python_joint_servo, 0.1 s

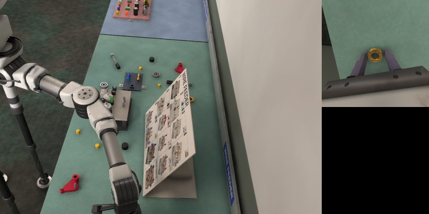R joints 20 92 97 48 84 86 92, 733 -479 15, 0 -1 -100, -34 94 -1, 47. Torso joints 570. Base. Camera 797 -944 1016, 2 72 -69, 100 4 7
arm.servo_j([0.350, 1.608, 1.693, 0.844, 1.459, 1.493, 1.602])
arm.gripper.move(0.047)
torso.move(0.570)
base.move(0.000, 0.000, 0.000)

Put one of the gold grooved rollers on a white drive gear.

arm.gripper.move(0.029)
